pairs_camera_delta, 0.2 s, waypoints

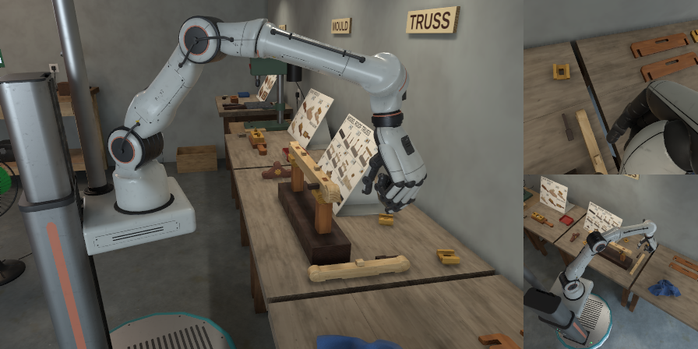R 288 57 900, -28 71 65, 65 64 -41, 29, tips 21 31 176, 21 101 178, 9 61 106, -14 57 94, -30 56 85. Base. Camera 592, -2 -93 -36

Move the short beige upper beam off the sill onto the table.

position x=+5 y=+9 z=+4 rotation rx=-6.4 ry=-0.6 rz=+6.7 thumb thumb_x=+0 thumb_y=+0 thumb_z=+0 index index_x=+0 index_y=+0 index_z=+0 middle middle_x=+0 middle_y=+0 middle_z=+0 ring ring_x=+0 ring_y=+0 ring_z=+0 little little_x=+1 little_y=+0 little_z=-1 | base forward=+0 left=+0 turn_left=+0.0
